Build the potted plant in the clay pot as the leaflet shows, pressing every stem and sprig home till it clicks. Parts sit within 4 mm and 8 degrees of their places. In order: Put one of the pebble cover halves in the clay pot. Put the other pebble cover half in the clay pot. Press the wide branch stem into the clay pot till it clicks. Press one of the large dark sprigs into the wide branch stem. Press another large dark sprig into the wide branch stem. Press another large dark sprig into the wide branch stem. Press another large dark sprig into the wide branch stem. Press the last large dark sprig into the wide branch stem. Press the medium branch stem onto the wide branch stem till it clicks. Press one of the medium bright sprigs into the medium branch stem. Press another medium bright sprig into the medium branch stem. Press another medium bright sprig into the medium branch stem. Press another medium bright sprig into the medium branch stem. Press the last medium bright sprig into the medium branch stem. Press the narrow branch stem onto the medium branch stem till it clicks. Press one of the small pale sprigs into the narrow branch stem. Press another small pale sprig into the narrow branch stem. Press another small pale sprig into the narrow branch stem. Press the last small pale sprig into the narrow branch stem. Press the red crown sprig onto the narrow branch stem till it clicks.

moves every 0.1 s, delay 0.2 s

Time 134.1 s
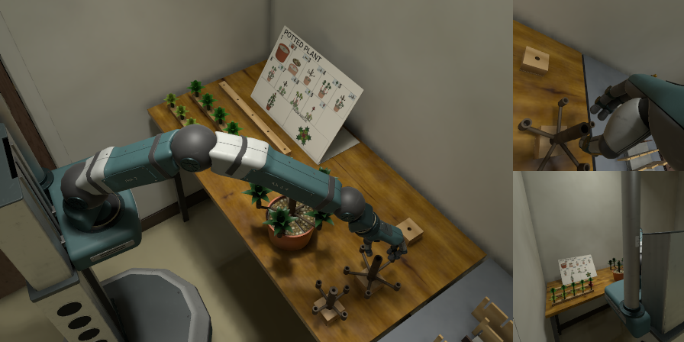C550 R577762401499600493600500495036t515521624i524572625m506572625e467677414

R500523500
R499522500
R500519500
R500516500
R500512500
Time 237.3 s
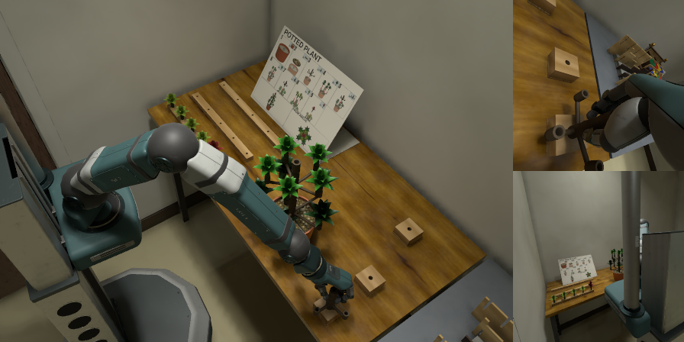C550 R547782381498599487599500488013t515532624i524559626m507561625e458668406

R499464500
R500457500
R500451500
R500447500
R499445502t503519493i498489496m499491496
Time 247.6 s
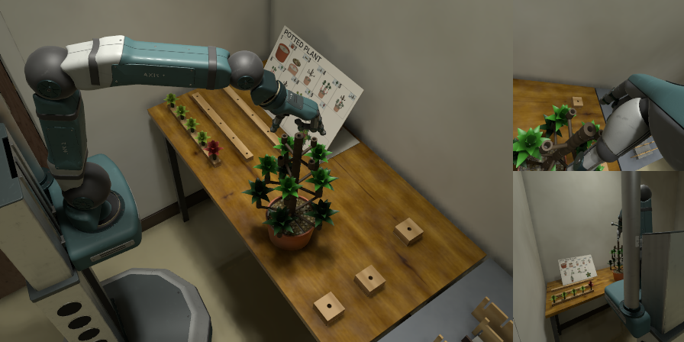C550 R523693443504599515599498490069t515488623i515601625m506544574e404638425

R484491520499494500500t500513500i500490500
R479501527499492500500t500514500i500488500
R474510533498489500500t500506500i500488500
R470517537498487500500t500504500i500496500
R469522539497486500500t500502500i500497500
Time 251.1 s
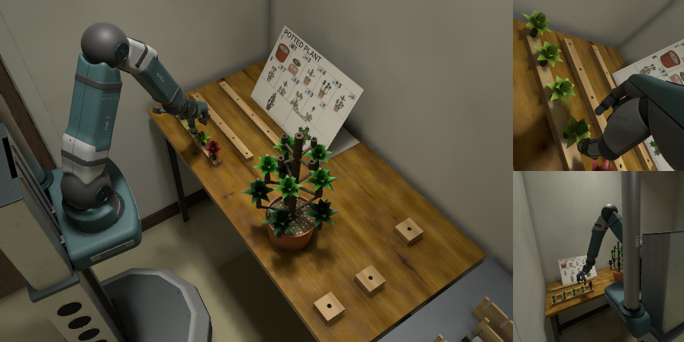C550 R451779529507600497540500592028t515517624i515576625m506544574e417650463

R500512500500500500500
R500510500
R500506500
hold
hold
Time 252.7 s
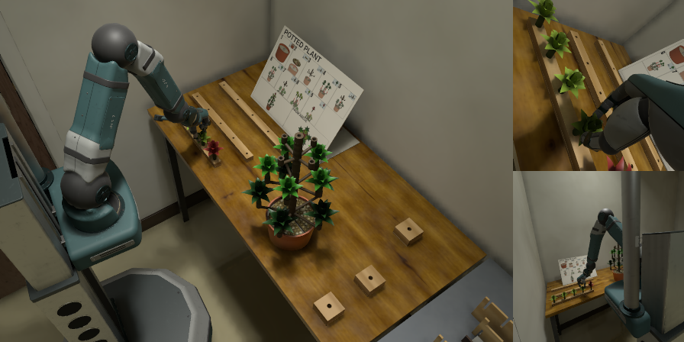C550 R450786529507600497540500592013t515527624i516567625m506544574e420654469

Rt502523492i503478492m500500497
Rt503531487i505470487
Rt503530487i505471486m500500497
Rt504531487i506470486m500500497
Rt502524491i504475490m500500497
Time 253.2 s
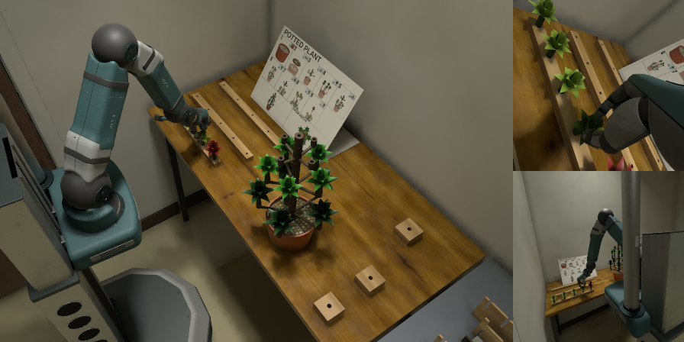C550 R450786529507600497540500592007t515531623i515564625m506544571e420654469

Rt502517495i503482494m500500497
R500498500i503482494m500500497
R500488500t502518494m500500497
R500477499
R501465497m500500497
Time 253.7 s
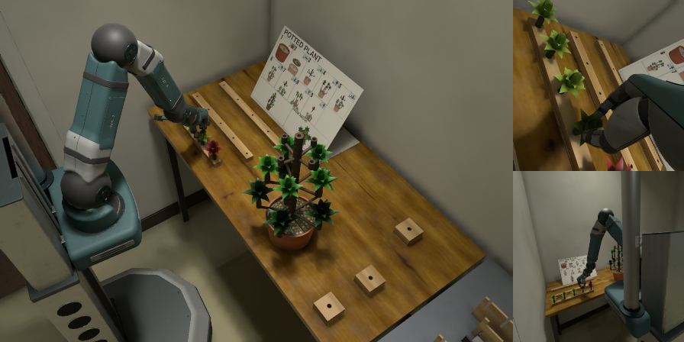C550 R450785529507600497540500592008t515531624i516563625m506544567e420654469

R504456495500501500500
R508451490500503500500
R512449486500504500500t502522492i504477491m500501499
R516450482499506500500t503527490i505474489
R518451479499507501500t504531487i506470486
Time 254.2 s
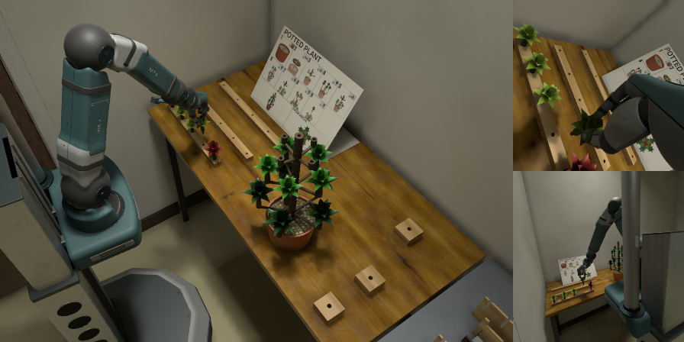C550 R453763526507600497543500591008t515531624i515564625m507544563e412644453

R520453477500508500500t504534484i507467483
R522454475500508500500t505537481i508463480
R524456473499509500500t505539480i508462479
R526457471499509500500
R527458470499510500500
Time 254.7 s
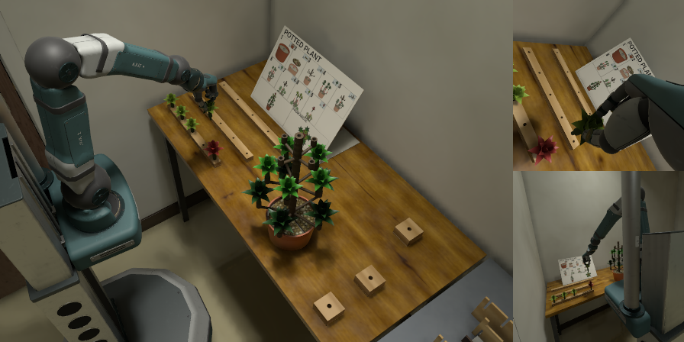C550 R462737514506600497554500584007t515532623i515563625m507545563e402638433

R527460468499510500500
R528461467500511500500
R529462466500511500500
R530463465499511500500
R531464464499512500500
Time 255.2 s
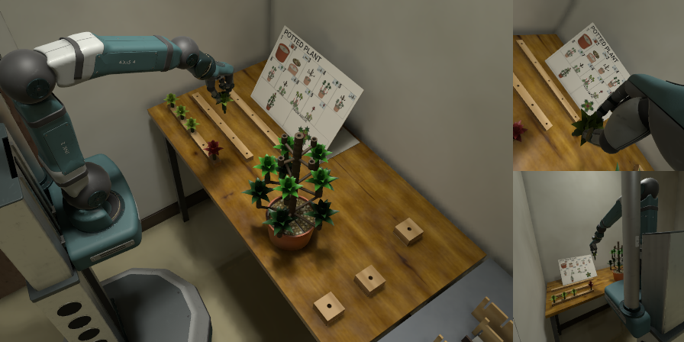C550 R475715499505600496569500572007t515532623i515563624m507545563e393637422

R532465464500512500500
R532466463500512500500
R532467462500512500500
R533469461500512500500
R533470460500512500500
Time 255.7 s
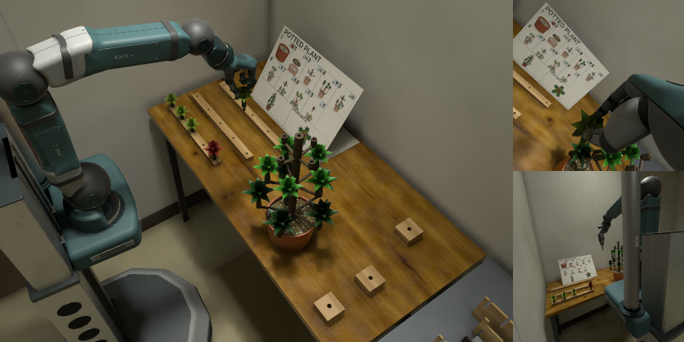C550 R491696481503600495583500555007t515532624i515562624m507545563e390637421

R534471458500512500500
R535473457499512500500
R535476457500512500500
R536479457500512500500
R536482455500511499500
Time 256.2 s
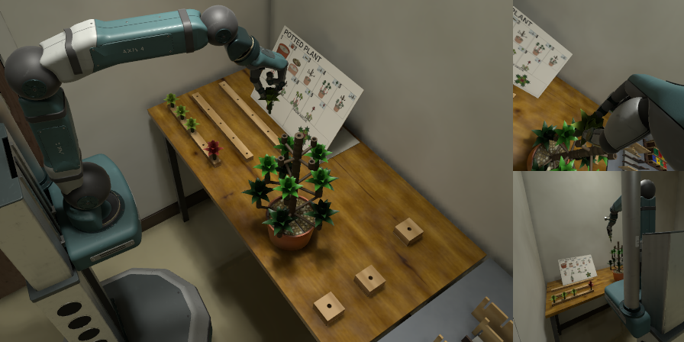C550 R507680461501600495594501535007t515532624i515562624m507545563e395637424

R536488455499510499500
R534495457500510500500
R530506463500509500500
R524516470500506499500
R515524480499504499500
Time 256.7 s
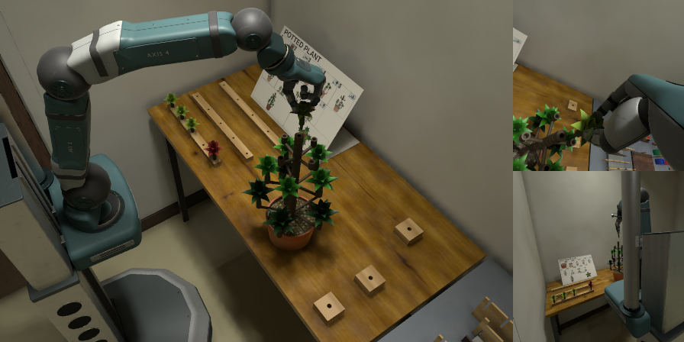C550 R525673440500600495599501516007t515532624i515563624m507545563e409638426

R507529488
R503527494t505536482i507465481
R501521497t503530487i505471486m500501499
R500512499t502523491i504477491m500501498
Rt502517494i502483494
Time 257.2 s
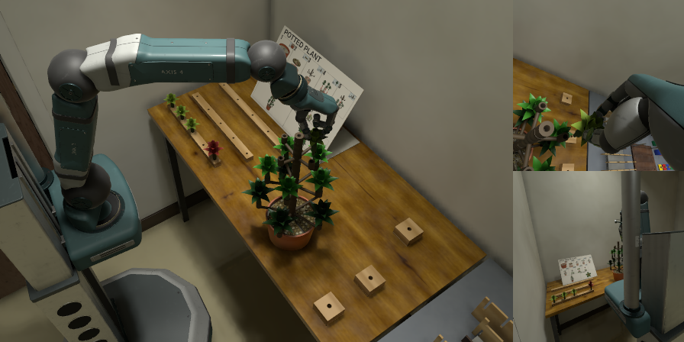C550 R531686432500600494599500511007t515532624i516563624m507545563e414639425

hold
Rm500499501
R500500500501501500500
R501502500502504500500
R501505499504506500500
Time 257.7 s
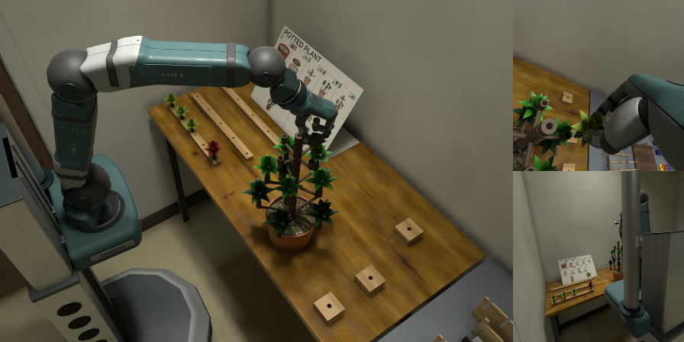C550 R531688432501600494599500511008t514531624i515563625m507545561e414639425

R501506499505507500500
R500505500505506500500
R500505500503504500500
R500506500
R500507500
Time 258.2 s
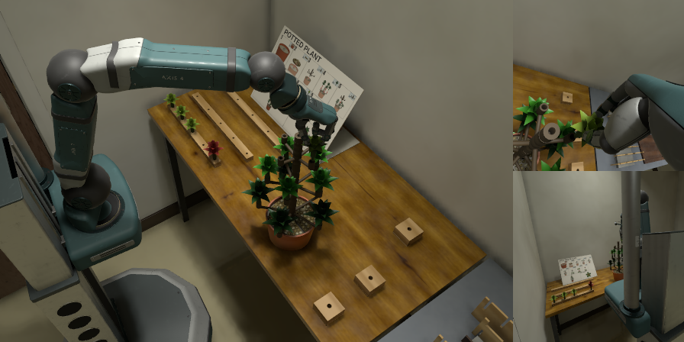C550 R531691433500600502600500501008t514531624i515563625m507545562e414639425

R500506500
R500504500
hold
hold
hold
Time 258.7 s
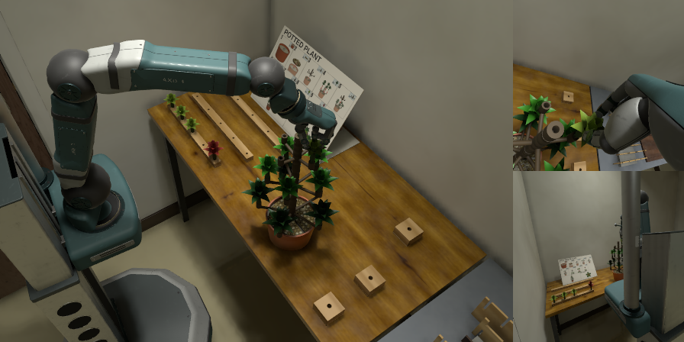C550 R531694433500600502600500500008t515531624i515563625m507545562e414639425

R500503499496494500500
R500506499492490500500
R501507499495493500500
R501507499498497500500
R500507499
R500510499500500500500t503523492i504479492
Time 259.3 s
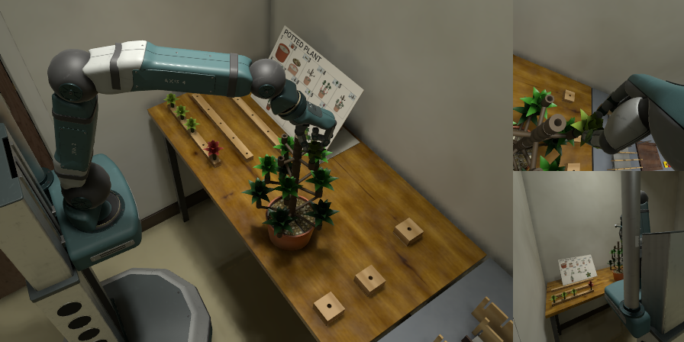C550 R531695432500600495600500510008t515531624i515563625m507545562e414639425

R501512499t503527490i504475490
R501514499t503531487i505471487
Rt502535484i502467483
Rt501538481i499464480
Rt504539480i505462479
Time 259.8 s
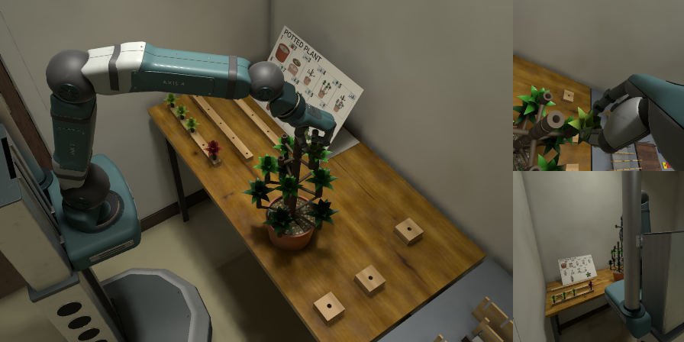C550 R531696431502600495600499510008t519531624i523563625m507545562e414639425

hold
R501513499
R501508499
R501502498
R501499498
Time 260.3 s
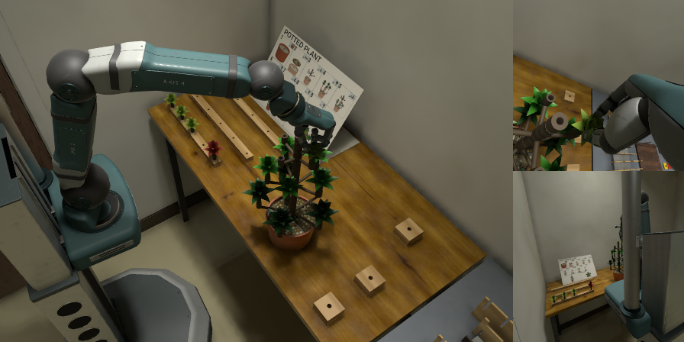C550 R531696433501600495599499510007t515532623i516563624m507545562e414639425

R500496498
R500496498
hold
hold
Rt502522492i503480492
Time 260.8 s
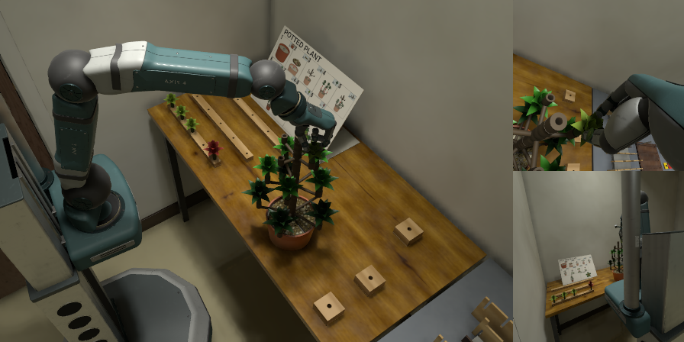C550 R531696432500600495599500510007t515531624i516562624m507545562e414639425

Rt499500500i500499500
Rt500498500i500502500
Rt500497500i500504500
Rt500490499i500509500m500500502
Rt500490499i500511500m500499506
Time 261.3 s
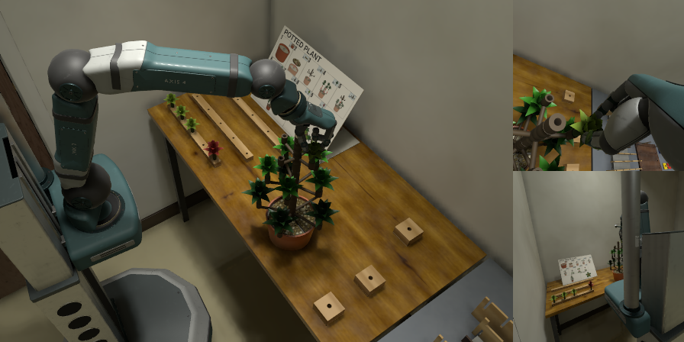C550 R531695432501600495599500510012t514528624i515565625m507545562e414639425

Rt501493500i500508500m500500507
R500501500t501499500i500501500m500500506
Rt501501501m500500506
Rm500499505
hold
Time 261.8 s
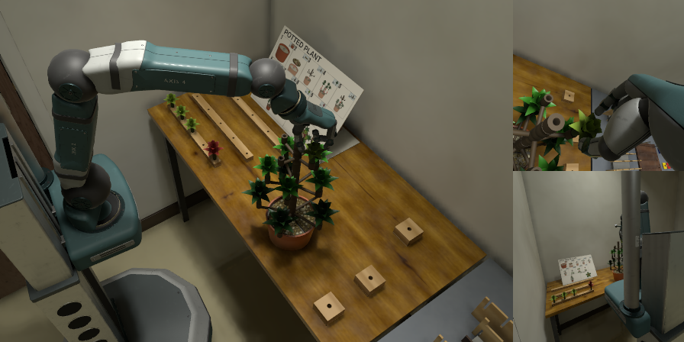C550 R531695432501600495599500510025t515519624i515574625m507544570e414639425

Rt500501500
hold
R500493500t500497500i500503500
R500480500t500497500
R498473503
R494474507500498500500
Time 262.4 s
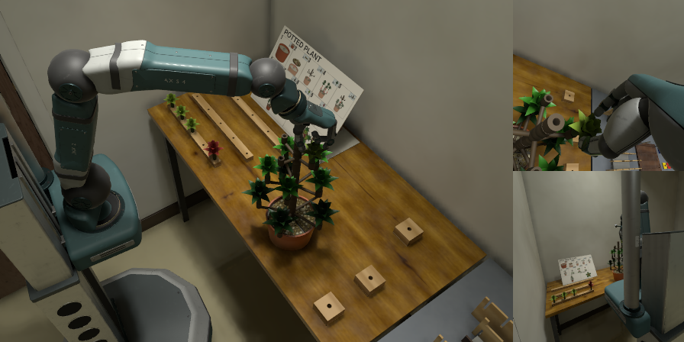C550 R531694432501600495599500510024t515520624i515574625m507543574e414639425

R488482514500497500500
R482493523500495500500
R477504530500494500500
R473513535501492501500
R470519538501492501500
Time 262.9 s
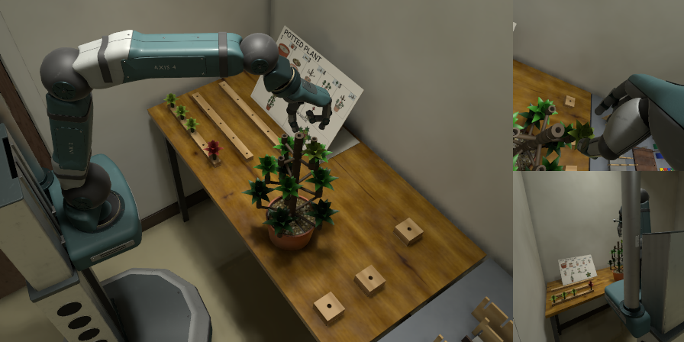C550 R526683438501600495599500515027t515517624i515576625m507543574e410638425

R470523539501491500500
R470526539501491500500
R470528539501491501500
R470529539501490501500
R471529539501490501500
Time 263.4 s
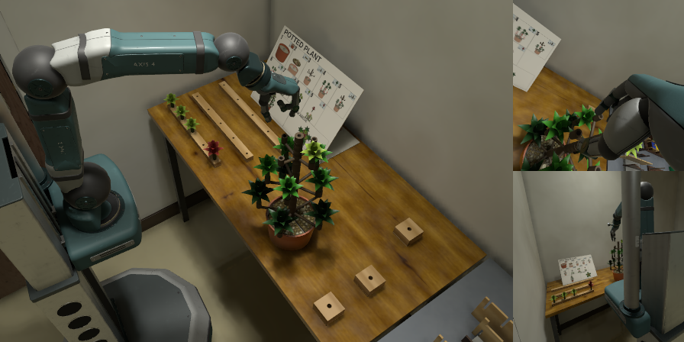C550 R511694457502600496595499530027t515517624i515576625m507543574e398637425

R471530539501490501500
R471531538501490501500
R471531538501490500500
R471531538501490500500
R471532538501490501500
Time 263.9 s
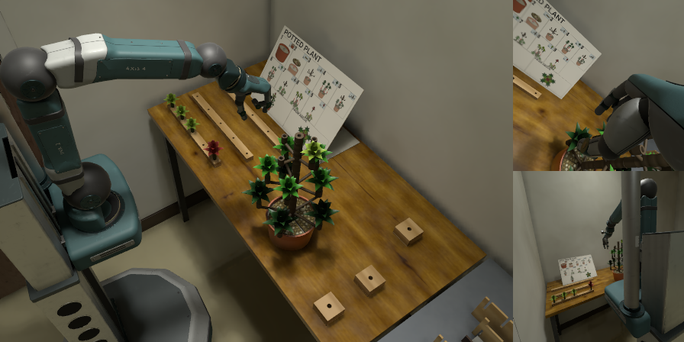C550 R495710476501600497588500547027t515517624i515576625m507543574e393637423

R472532537501490501500
R471532537501490501500
R470533537501490501500
R471533537501490501500
R471534537501490501500
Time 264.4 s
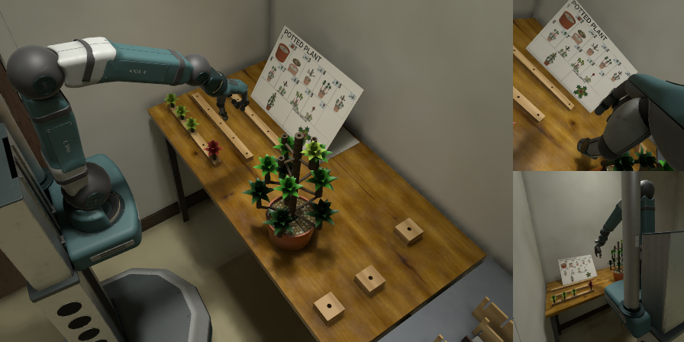C550 R481727494501600498578501563027t515517624i515576625m507543574e397637425

R471534537501490501500
R471534537501490500500
R471534536501490500500
R471534536501491501500
R471534536501491501500
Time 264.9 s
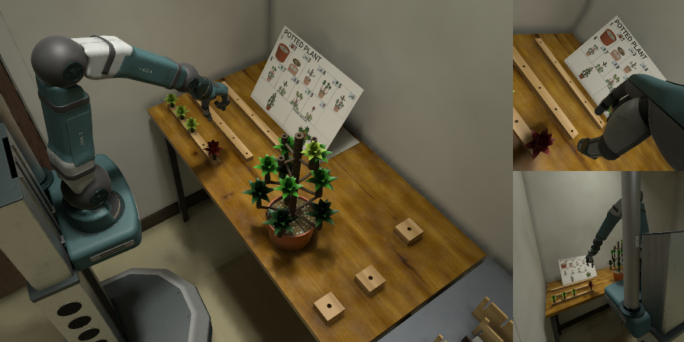C550 R466745513500600499564501577027t515517624i515576625m507543574e405638436

R471534536501491501500
R471533535501491501500
R473532533501492500500
R475530530501493500500
R478526527501494500500
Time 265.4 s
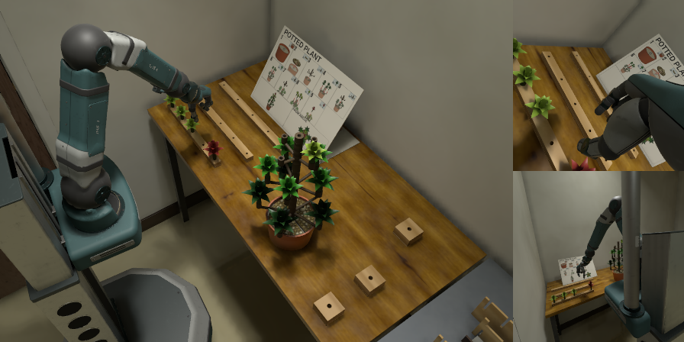C550 R451763531499600499550501587027t515517624i515576625m507543574e412644454

R482521522501495500500
R486516517501496500500
R490511511
R495505505
hold
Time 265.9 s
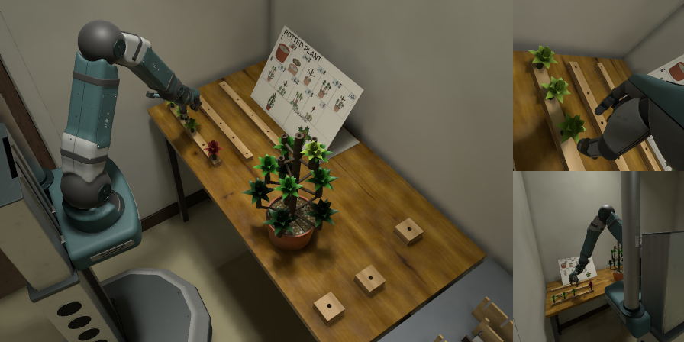C550 R441776543499600500540500592027t515517624i515576625m507543574e414652468

R499499501500500500500
hold
R500500500
R500503500
R499509500
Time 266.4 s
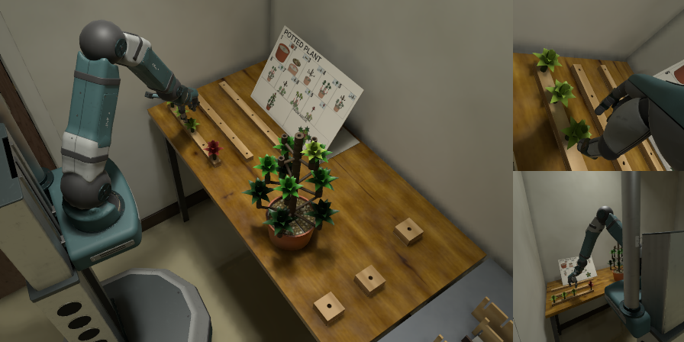C550 R440777545499600500540500592027t515517624i515576625m507543574e414653470

R499514501
R500516501
R500514500
R500511500
R500507500
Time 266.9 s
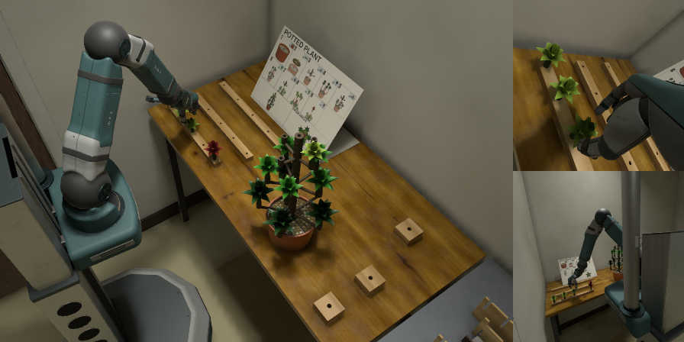C550 R440783545498600500539500592027t515517624i515576625m507543574e415655473

R500504500
hold
hold
Rt500506500i500496500
hold
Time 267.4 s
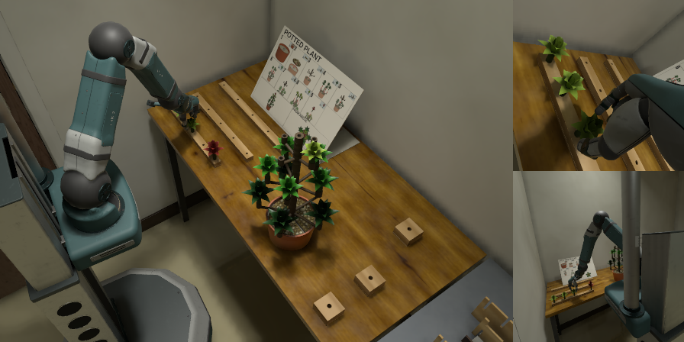C550 R440786545498600500539500592027t515517624i515576625m507543574e416658476

Ri500496500
Rt500504500i500496500
Rt500504500
Rt500504500i500496500
Rt500504500i500496500
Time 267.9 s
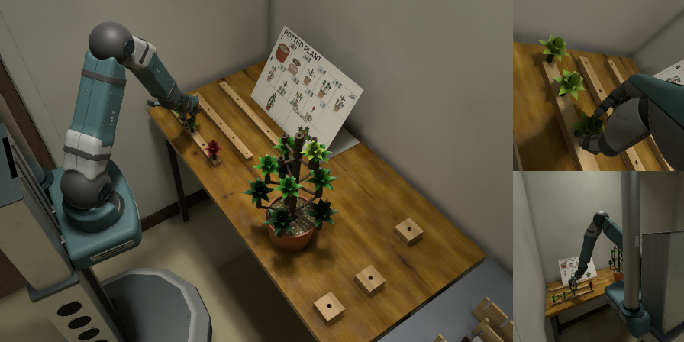C550 R440786545498600500539500592018t515524624i515571625m507543574e416658476

Rt500504500
Rt500504500i500496500
Rt500502500i500496500
Rt500511497i501489497m500500499
Rt502520493i503481494m500500497
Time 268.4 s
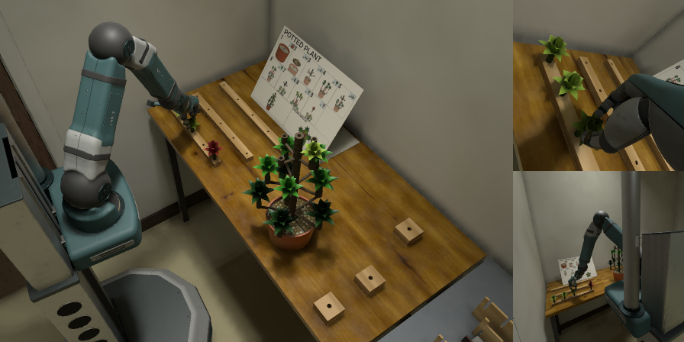C550 R440786545498600500539500592011t516529625i515567625m507543574e416657476

Rt502520493i503482494
Rt502521493i503480493m500500497
Rm500500497
Rm500500497
Rm500500497
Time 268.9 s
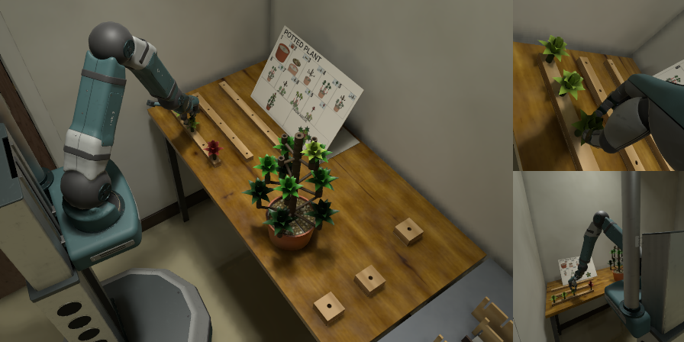C550 R440786545498600500539500592007t515532624i516565625m507543570e416657476

R500494500
R500484500m500500497
R503473496
R508466491500502500500m500500497
R514462485500505500500
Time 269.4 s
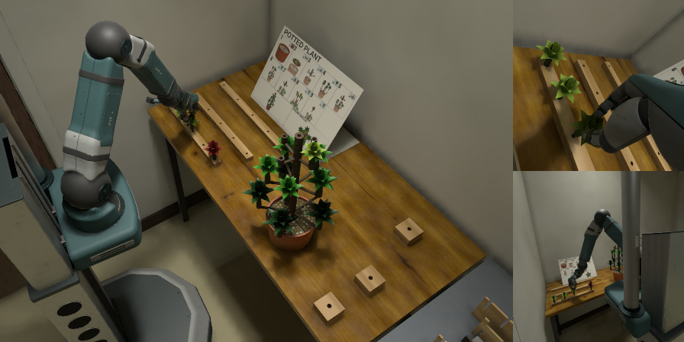C550 R440782545499600500539500592007t515532624i516564625m507544566e415656474

R520460479500506500500
R524459476500507500500t503522492i504478492m500501499
R526461474499508500500t503526489i504474489
R528462473499509500500t504530487i504470486m500501499
R529463472500509500500t505534484i504466483
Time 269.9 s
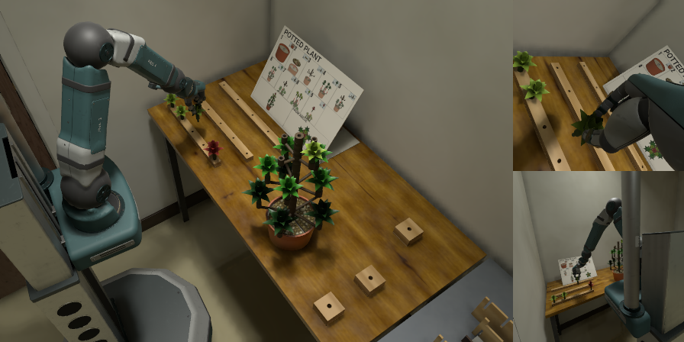C550 R449760535499600501549499587007t515532624i517564625m507544563e411645456

R529463471500509500500t506537482i506463481
R529464470499509500500t506539480i506461479
R531465470499510500500
R531465470499510500500t506539479i507462479
R531466469500510500500
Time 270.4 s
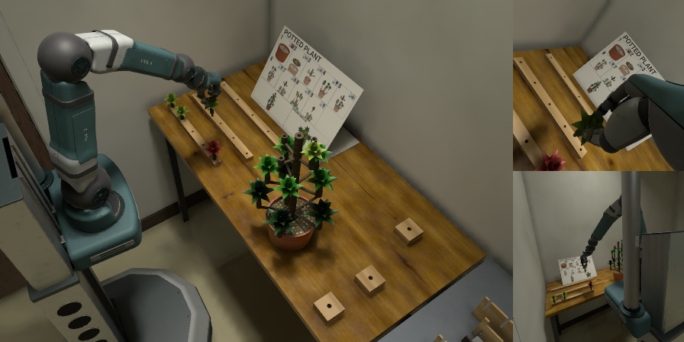C550 R464740521499600502563500578007t515533624i516564625m507545563e405639438

R532466468500510500500
R532467468499510500500
R533467468499510500500
R533467468500510499500
R533468467500511499500
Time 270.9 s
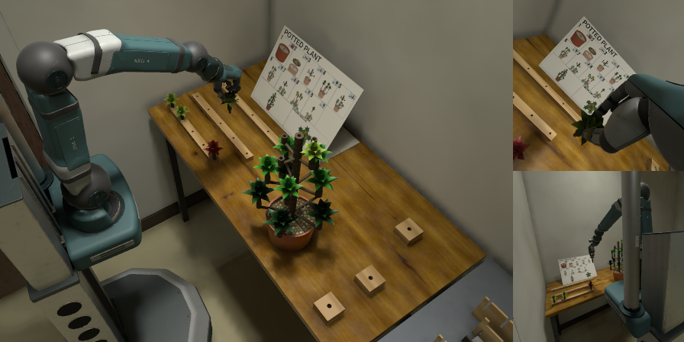C550 R479722505499600502577500564006t515533623i516564625m507545563e399637428

R533469466500511500500
R534470466499511500500
R534471465499510500500
R535472464500510499500
R535473464500511499500
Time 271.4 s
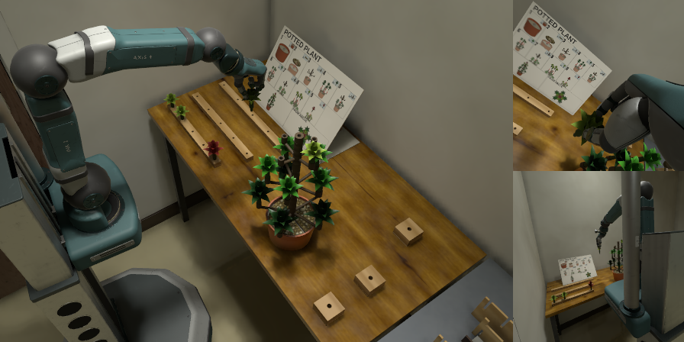C550 R496705489499600502588500548006t515533623i516564625m507545563e397637426

R535474464500510500500
R536476463499510500500
R537478462500510500500
R536482462500510499500
R534486463500509499500
